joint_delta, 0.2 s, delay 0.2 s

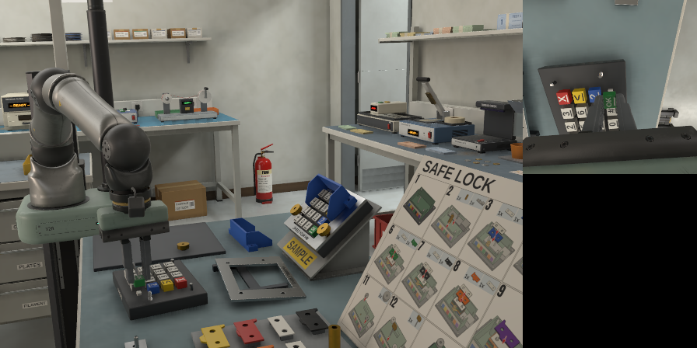R joints -5 59 20 52 -17 72 15, 713 165 62, -1 0 -100, 11 -99 0, 17. Torso joints 500. Base. Camera 1634 120 428, -94 28 -21, 29 96 -3

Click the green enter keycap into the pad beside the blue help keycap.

R499506498492499499499491 B500500500
